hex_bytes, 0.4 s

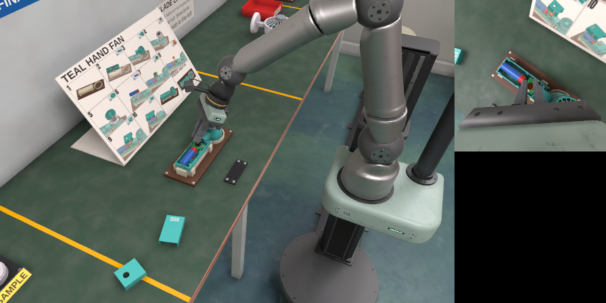R -84 696 793, -44 89 -12, -26 0 97, 11. Base. Camera 775, 0 69 72, 100 0 0

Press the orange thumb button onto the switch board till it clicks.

7DB80084A800800800EEF800800800
